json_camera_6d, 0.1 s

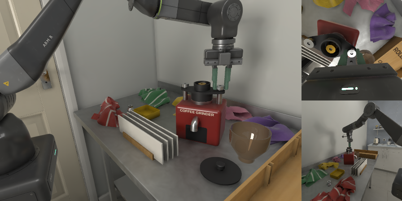R 236 -50 637, 7 93 35, 98 0 -18, 26. Base. Camera 396, -7 -93 -35
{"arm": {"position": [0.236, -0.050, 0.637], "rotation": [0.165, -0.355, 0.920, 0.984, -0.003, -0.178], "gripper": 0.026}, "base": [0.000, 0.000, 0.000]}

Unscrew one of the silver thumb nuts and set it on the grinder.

{"arm": {"position": [0.236, -0.050, 0.637], "rotation": [-0.341, -0.307, 0.889, 0.938, -0.177, 0.298], "gripper": 0.016}, "base": [0.000, 0.000, 0.000]}
